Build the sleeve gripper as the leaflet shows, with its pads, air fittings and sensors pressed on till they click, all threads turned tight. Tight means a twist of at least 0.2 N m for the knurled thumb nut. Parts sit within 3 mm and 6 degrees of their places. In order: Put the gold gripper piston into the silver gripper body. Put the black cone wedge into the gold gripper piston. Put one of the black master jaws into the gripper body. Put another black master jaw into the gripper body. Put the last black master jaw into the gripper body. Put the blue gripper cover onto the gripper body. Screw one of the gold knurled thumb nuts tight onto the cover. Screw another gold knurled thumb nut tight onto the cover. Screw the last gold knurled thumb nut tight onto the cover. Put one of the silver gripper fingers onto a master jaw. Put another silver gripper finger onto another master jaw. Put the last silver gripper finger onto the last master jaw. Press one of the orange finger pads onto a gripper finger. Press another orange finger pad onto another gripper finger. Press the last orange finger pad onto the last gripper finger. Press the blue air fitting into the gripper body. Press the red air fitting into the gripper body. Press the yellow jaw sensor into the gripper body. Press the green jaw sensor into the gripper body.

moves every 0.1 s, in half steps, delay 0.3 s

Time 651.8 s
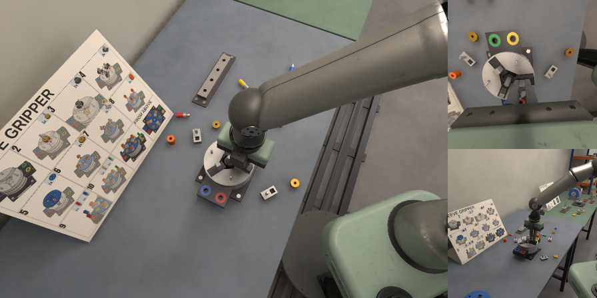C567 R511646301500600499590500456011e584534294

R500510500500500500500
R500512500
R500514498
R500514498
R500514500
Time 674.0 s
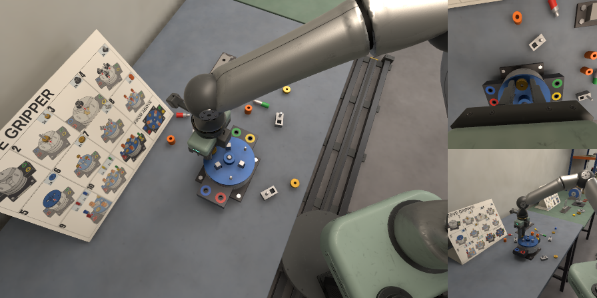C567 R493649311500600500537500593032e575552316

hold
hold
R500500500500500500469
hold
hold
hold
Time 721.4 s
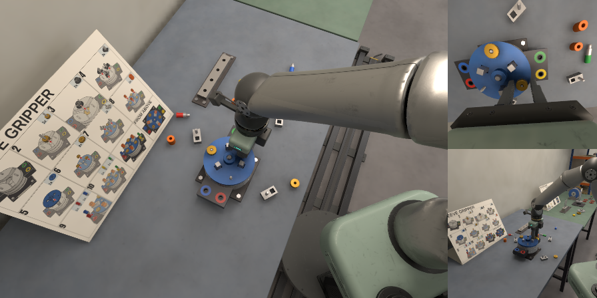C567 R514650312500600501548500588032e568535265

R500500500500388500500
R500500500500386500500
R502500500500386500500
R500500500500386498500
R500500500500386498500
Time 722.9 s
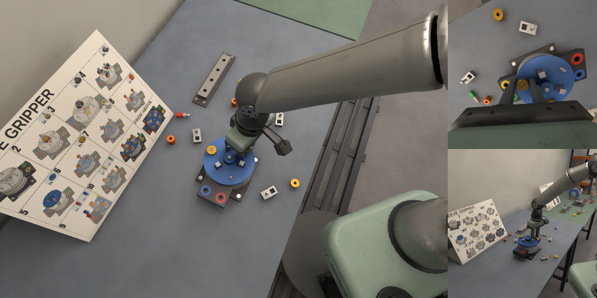C567 R514650312500600500440500420031e578533284

R500500500500388498500
R500498500500386498500
R500500500500386500500
R500500500500386500500
R500500500500386500500
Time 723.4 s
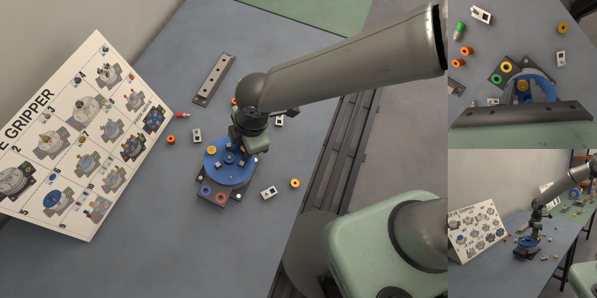C567 R514650312500600500544500410031e581534290

R500500500498386500500
R500500500498386500500
R500502500500386500500
R500502500500388500500
R500500500500388500500
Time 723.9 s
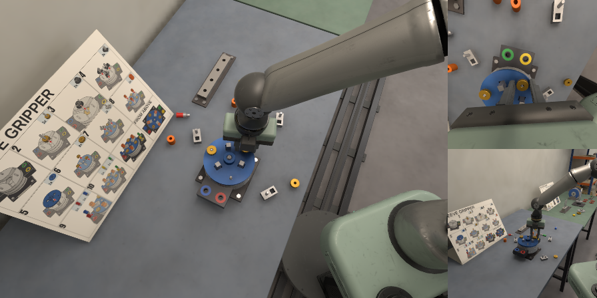C567 R514650312500600500600500498031e584536298

R500500500500386500500
R502500498500394500500
R500500500500436500500
hold
R500500500500498500500
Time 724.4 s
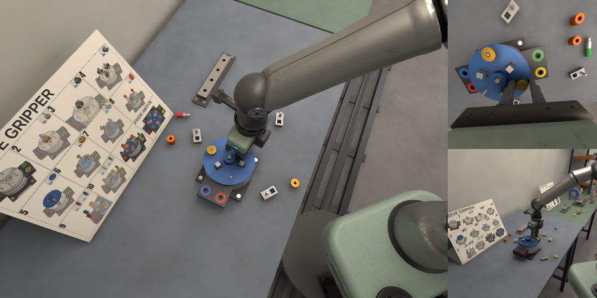C567 R514650312500600501547499588031e588539308

hold
R500500500498500500469
hold
hold
hold
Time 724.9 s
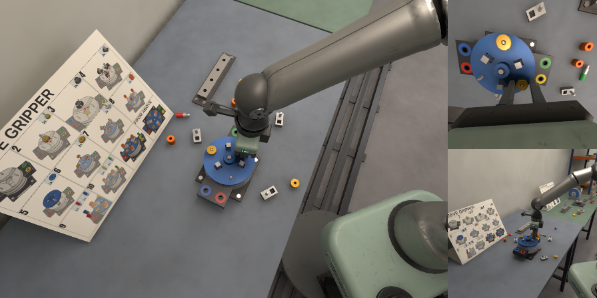C567 R514650312500600501520499598031e590541311

R500500502500508500500
R500500502500548500500
R500500502500590500500
R500500502502610500500
R500500502502614500500
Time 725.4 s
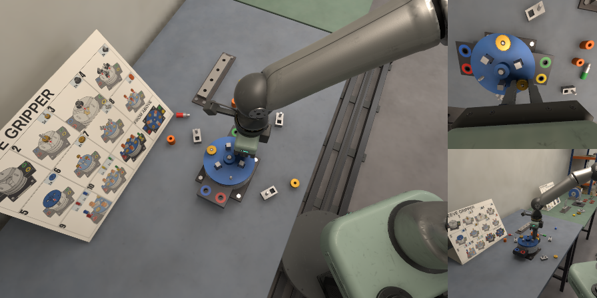C567 R514650312501600500527500596024e589541311

R500500502502612500500
R500500502502612500500
R500500502500612500500
R500500502500612500500
R502500502502612500500
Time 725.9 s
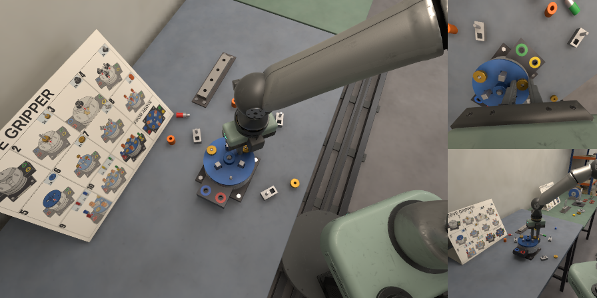C567 R514650312500600500597500526024e586537302

R502500502502612498500
R502500502500612500500
R502500502500612500500
R502500502500612498500
R502500502500612498500
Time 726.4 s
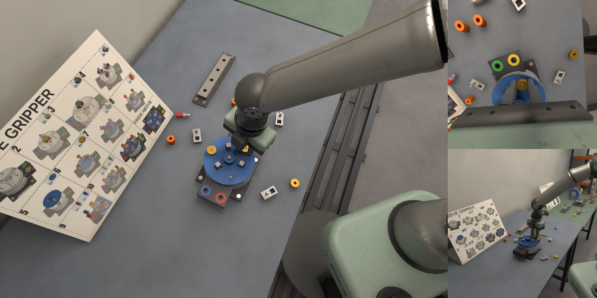C567 R514650312500600500568500427024e582534294

R502500502500610500500
R502500502500612500500
R502500500500612500500
R502500500500612500500e486498469
R502500500500610500500
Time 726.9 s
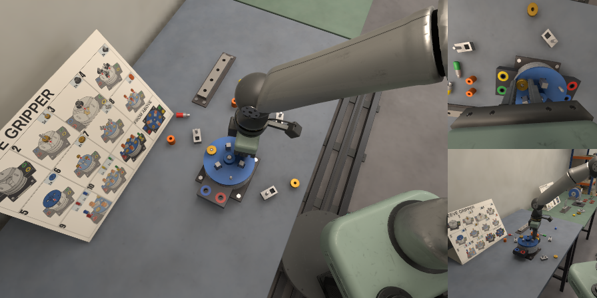C567 R514650312500600500469500405024e579533287

R502500500500610500500
R502500500500612500500
R502500500500612500500
R502500500500612500500
R500500500500612500500
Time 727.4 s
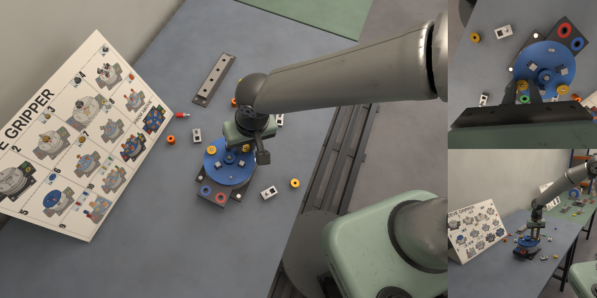C567 R514650312500600500402500482024e576533279

R500500500500612500500
R500500500500610500500
R500500500500610500500
R500500500500612500500
R500500500500612500500
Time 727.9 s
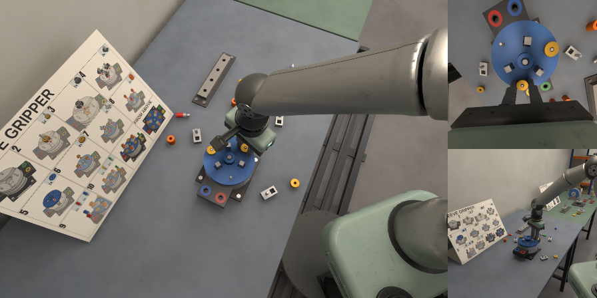C567 R514650312500600500438500578024e572534273

R500500500500606500500
R500500502500580500500
R500500502500550500500
R500500502502524500500
R500500500502508500500
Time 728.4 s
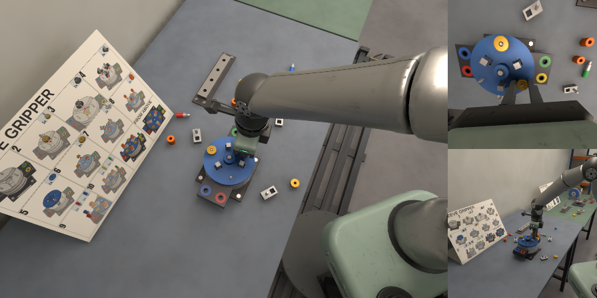C567 R514650312500600500533500594024e569535266

hold
hold
R500500500500502500510
R500500500500502500508
hold
hold
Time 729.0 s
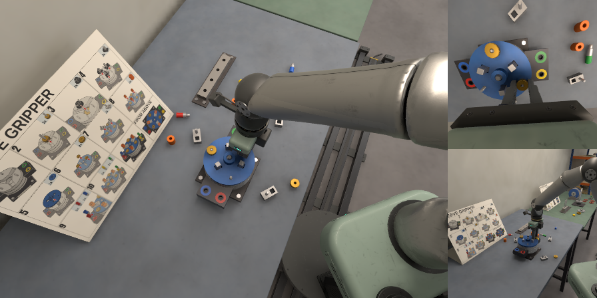C567 R514650312500600500548500588024e568535265

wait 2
R500480500
R504462499500494500503
R527458487500464500500
R550466475500432498500
R561480471500418498500
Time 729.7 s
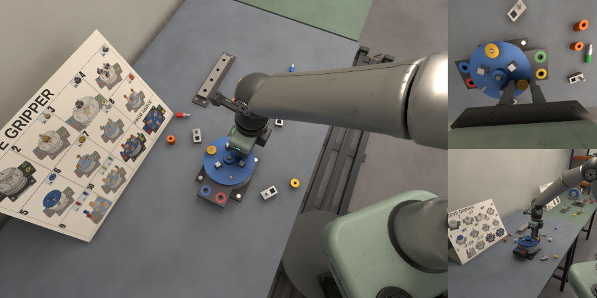C567 R514648312500600500549500587032e569535264

R561498471498416500504
R561510471498414500500
R559514471500414500500
R555520472500416500500
R552526476500414500500
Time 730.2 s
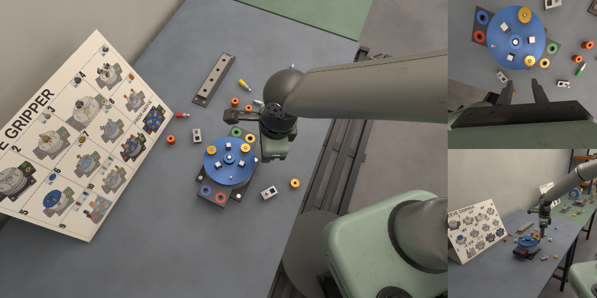C567 R527641306500600500491500600039e585527265

R550534475500414498500
R547540477500414498503
R541550480498416500500
R534556484498422500500
R520552490500438500500
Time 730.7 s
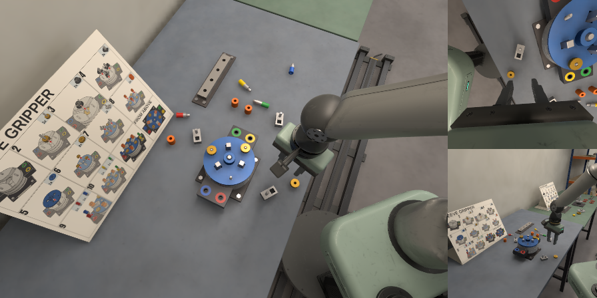C567 R542648298500600501420499560039e595524266

R509540496500458500500
R504522499500480500500
hold
hold
hold
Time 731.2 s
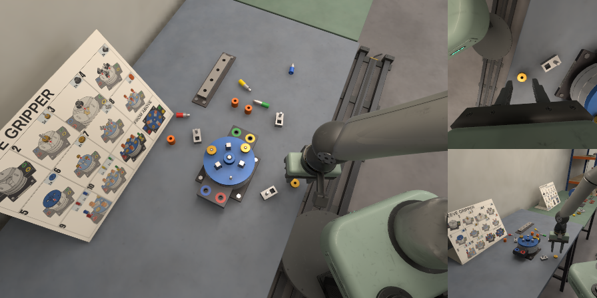C567 R549661295500600500400500500042e590526269

R500518502
R500536502
R498540502
R500532500
R502520500
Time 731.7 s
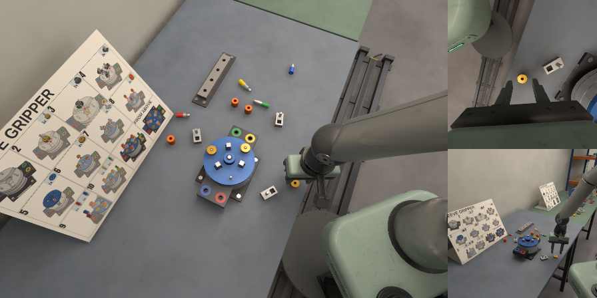C567 R550664295500600500400500498042e587526270

hold
hold
R498498500500500500460
hold
R500500500
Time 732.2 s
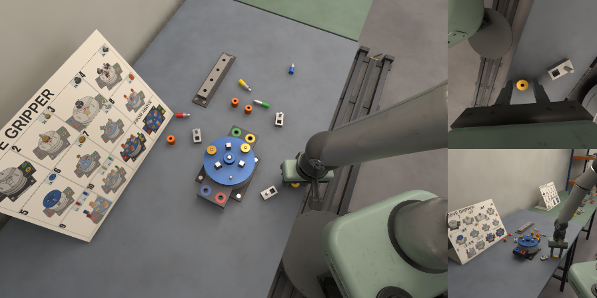C567 R550671295500600500400500498042e580530274

hold
hold
hold
R500480500500490500500
R498458500500476500500
R496446499500448500500
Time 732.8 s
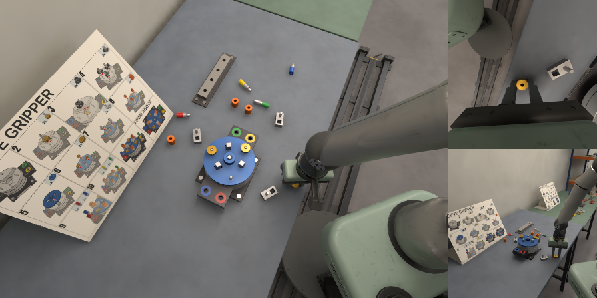C567 R550671295500600500400500498024e580530274

R492446498500420500500
R488448500500408500500
R482450498500406498500
R478454500500404498500
R476460499500404500500
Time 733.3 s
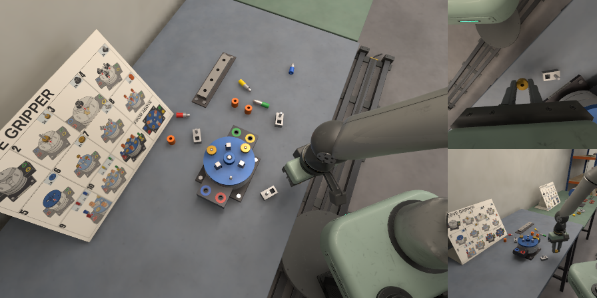C567 R548659295499600500412500452024e591525271

R472464498500404500500
R470468498500406500500
R466470497500404500500
R465472499500404500500e493502496
R464476499500404500500
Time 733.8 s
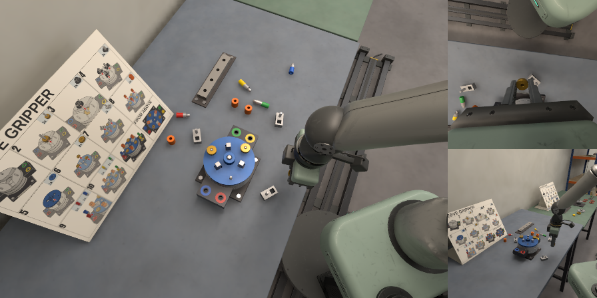C567 R541647294500600500485500401024e599523269

R462480496500404500500
R462482498500404500500
R460484498500406500500
R458486498500406500500
R456490497500404500500
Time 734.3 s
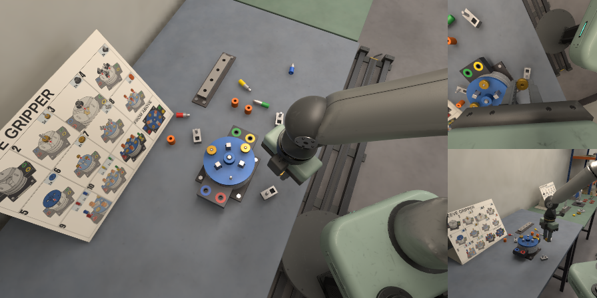C567 R532640294500600500570500429024e597523269

R456492497500404500500
R454494497500404502500
R452498496500404502500
R449504498500406500500
R447512498500406500500e458520524
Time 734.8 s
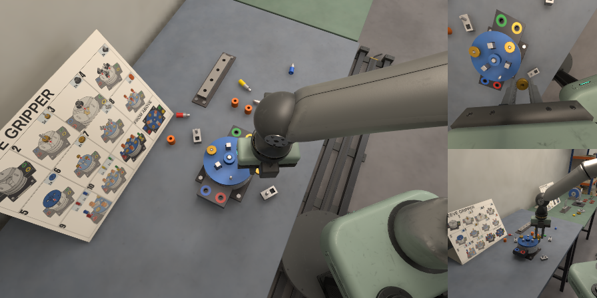C567 R519637293500600500599500513024e591526273

R452522496500410500500e456522524
R468532498500436502500e465520522
R486534499500464502500
R496520499500484500500
R500506500500496500500
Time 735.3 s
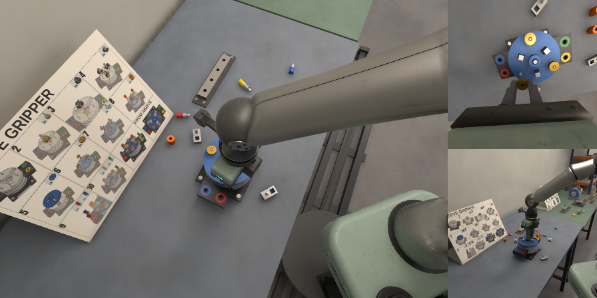C567 R506640292500600500554500584024e581531280

hold
hold
R500504500
R500510500
R500512500
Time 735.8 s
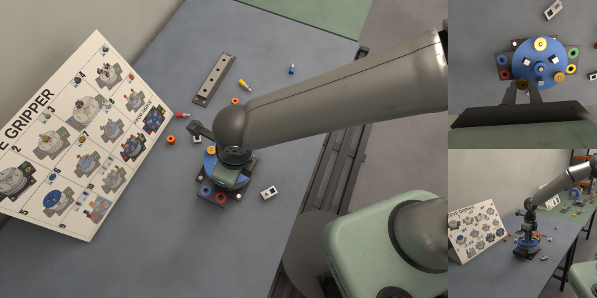C567 R505644293500600500544500590024e578533282

R500512500
R500516500
R500520500
hold
R500504500
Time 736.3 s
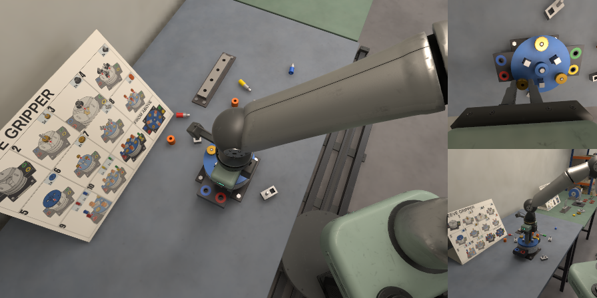C567 R505647293500600500545500590024e577533283

hold
hold
R500502500500548500500
R500502500500596500500
R500502500502610500500
R500502500500612500500
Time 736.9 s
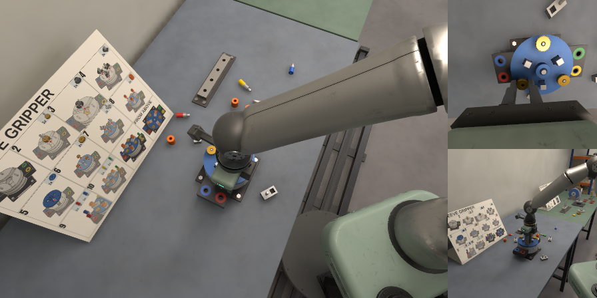C567 R505649292500600500549500587024e576534284

R500502500500614500500
R500502502500614498500e488500469
R500502502500614500500
R500502502500614500500
R500502502500614500500
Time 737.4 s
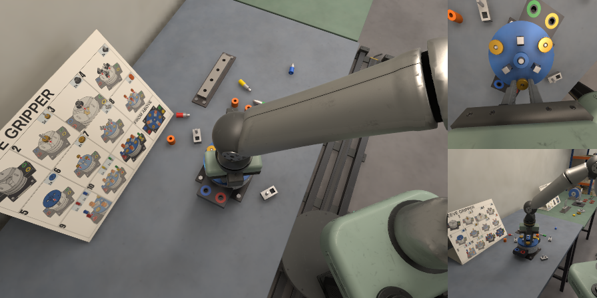C567 R505649292500600500600500501024e574533277

R500502502500614500500
R502502502500612500500
R502502502500612500500e489504471
R502502502500614500500
R502502502500612500500
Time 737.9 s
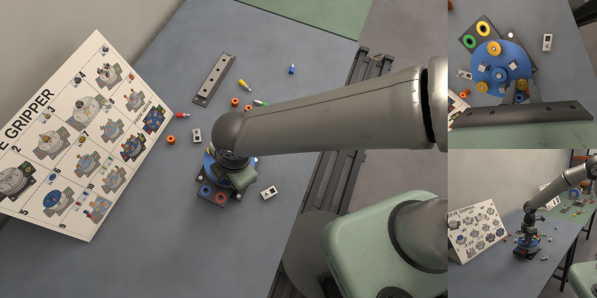C567 R505649292500600500547500412024e572533270

R502502500500612500500
R502502500500612500500
R502502500498612500500e488508469
R502502500500614500500
R502502500500612500500
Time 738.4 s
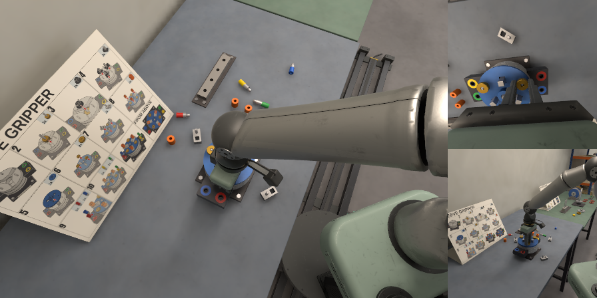C567 R505649293500600500444500417024e569534263

R502502500500612500500
R502502500500612500500
R502502500500612500500
R502502500500612500500e486514460
R502502498500612500500
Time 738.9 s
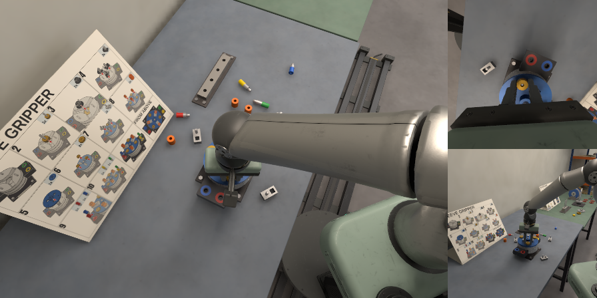C567 R505649293500600500401500511024e567536255

R500502498500612500500
R500502498500614500500
R500502500500614500500
R500502500500612500500e480528455
R500502500500612500500
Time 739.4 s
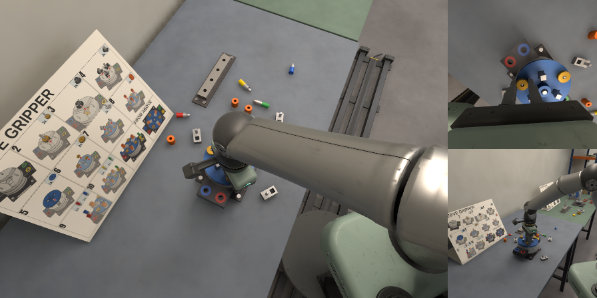C567 R505649293500600500463500593024e563539245

R500500500500604500500
R500500500500564500500
hold
R500500500500502500500
hold
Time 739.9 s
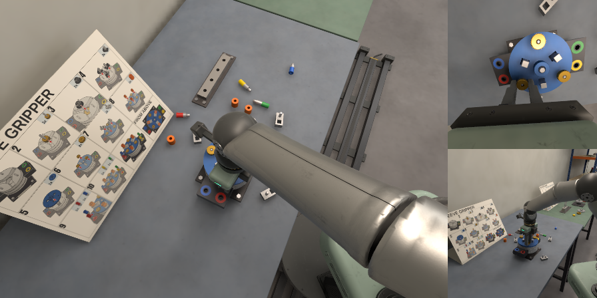C567 R505649292500600500559500581024e559546234

R500500500500500500510
R500500500500500500507
hold
hold
R500500500500492500500
R500502500500452500500
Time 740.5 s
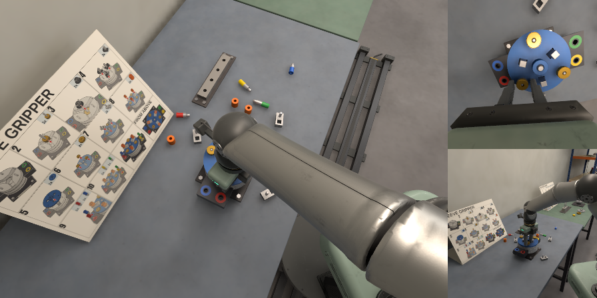C567 R505649292500600500562500579034e558547233

R500502502500408500500
R500500502500388500500e515476538
R500498500500386500500
R500500498500386500500
R500500500500386500500
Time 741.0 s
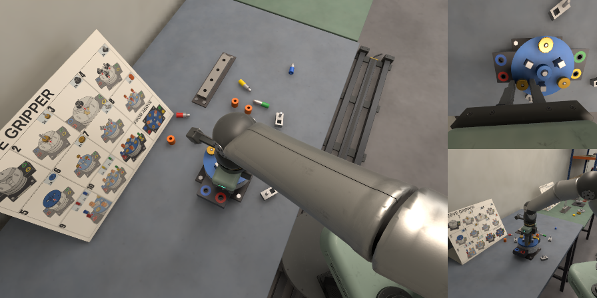C567 R505650293500600500529500596031e560544237

R500498500500386500500
R500498500500388500500
R500500502500388500500
R500500500500386500500e508492530
R500500500500386500500
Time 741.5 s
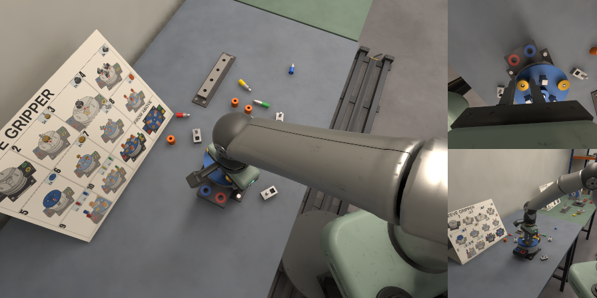C567 R505649292500600500428500569031e565538248

R500500500500386500500
R500500502500386500500
R500500500500388500500
R500500500500388498500
R500500500500386498500e504498521
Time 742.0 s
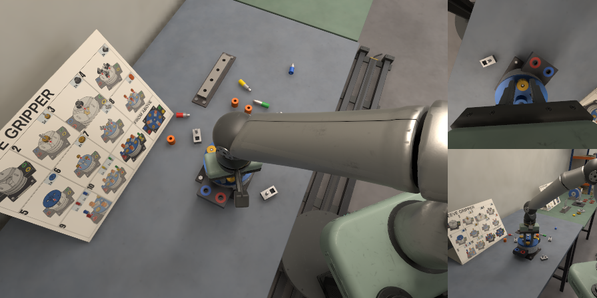C567 R505649293500600500405500468031e568535258

R500500500500386500500
R500500500500388500500
R500500500500386500500
R500500500500386500500
R500500500500388500500
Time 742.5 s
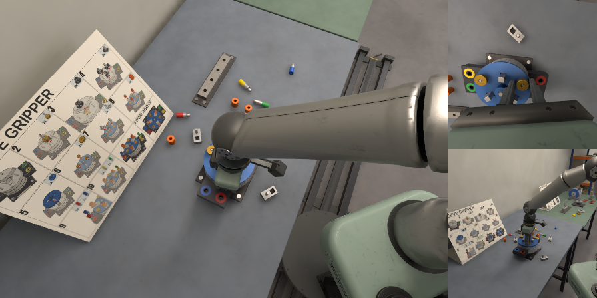C567 R505649293500600500486500401031e570534265

R500500500500386500500e504500519
R500500500500386500500
R500500498500386500500
R500500500500386498500
R500500500500388498500
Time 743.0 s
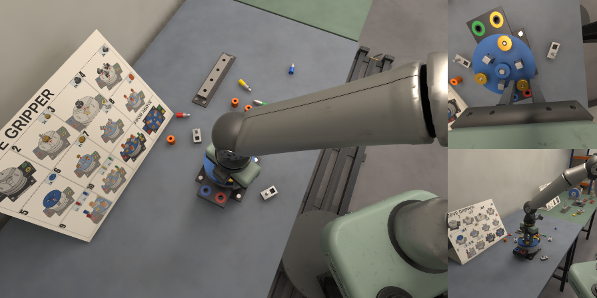C567 R505649293500600500581500442031e572533272

R500502500500388500500
R502500500500386500500e508502522
R500500500498386500500
R500500500498394500500
R500500502500434500500
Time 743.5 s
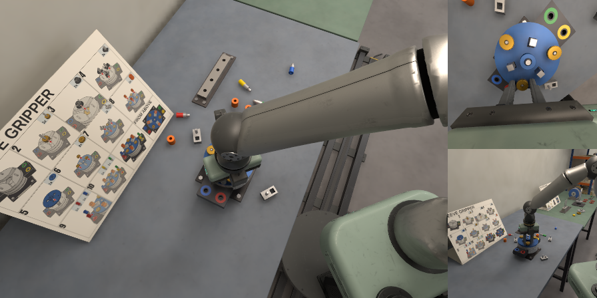C567 R505649293500600501589499546031e574534280

R500500498
hold
hold
R500500500500500500469
hold
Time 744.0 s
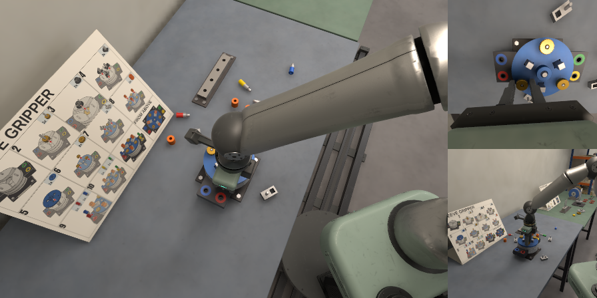C567 R505649293500600501535499594031e576535285

hold
hold
R500500500500508500500
R500500500500550500500
R500500500500592502500
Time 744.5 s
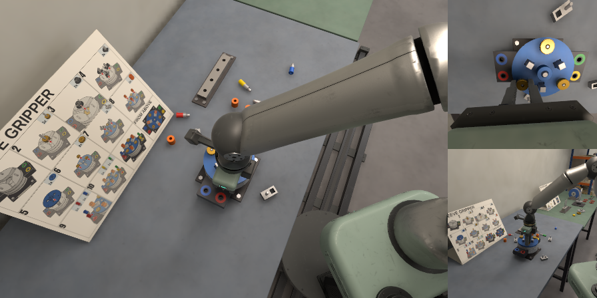C567 R505649293500600501535499593024e576535285

R500500500500610502500e492496468
R500500502500614500500
R500500502500614500500
R500500502500614500500
R500500502500614500500
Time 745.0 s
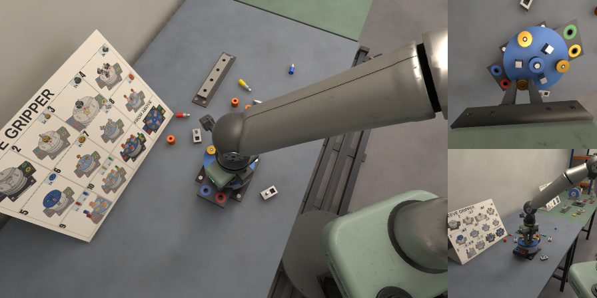C567 R505649292500600500581500558024e574534280

R500500502500614500500
R502500502500614500500e492500470
R502500502500614500500
R502500502500612498500
R502500502500614498500
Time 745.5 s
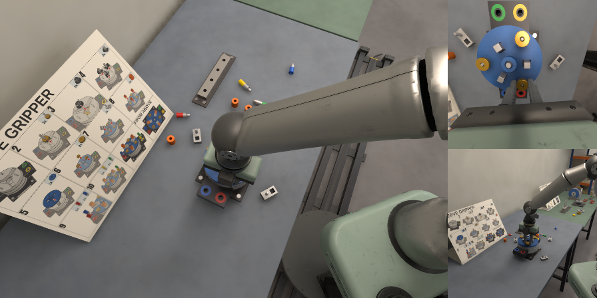C567 R505649292500600500589500454024e573534274

R502500500500614500500
R502500500500614500500
R502500500500614498500e490504469
R502500500500612498500
R502500500500614500500
